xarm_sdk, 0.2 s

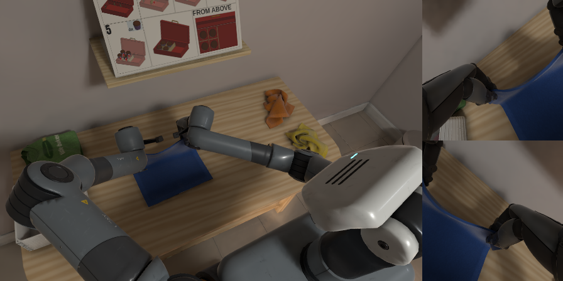R 629 -53 869, -15 1 -99, 99 -1 -15, 0, tips 17 37 124, 24 51 125, 6 51 126, -13 48 121. L 637 140 871, -14 0 -99, -99 2 14, 0, tips 15 -45 123, 24 -54 126, 6 -54 127, -13 -47 121. Base. Camera 66 227 1757, 48 -34 -81, -46 -88 10
right.set_servo_cartesian([629.4, -53.2, 869.3, -171.4, -0.2, 89.2])
right.set_gripper_position(0)
right.move_thumb(16.8, 37.0, 124.3)
right.move_index(23.8, 50.5, 125.0)
right.move_middle(5.6, 51.1, 126.3)
right.move_ring(-12.6, 47.9, 121.3)
left.set_servo_cartesian([637.4, 140.4, 871.1, 171.7, -0.3, -90.9])
left.set_gripper_position(0)
left.move_thumb(15.1, -45.0, 123.1)
left.move_index(24.1, -54.1, 126.0)
left.move_middle(5.6, -53.7, 126.6)
left.move_ring(-12.6, -47.2, 121.2)
base.move(0.0, 0.0, 0.0)

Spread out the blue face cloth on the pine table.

right.set_servo_cartesian([647.6, -53.7, 855.1, -171.4, -0.2, 89.2])
right.move_thumb(22.5, 75.8, 103.7)
right.move_index(21.9, 26.8, 113.3)
right.move_middle(5.6, 37.3, 118.5)
right.move_ring(-12.2, 48.7, 121.3)
left.set_servo_cartesian([655.1, 140.8, 856.9, 171.7, -0.3, -90.9])
left.move_thumb(22.5, -80.2, 102.9)
left.move_index(22.0, -28.1, 113.5)
left.move_middle(5.6, -39.7, 118.7)
left.move_ring(-13.1, -47.0, 121.2)
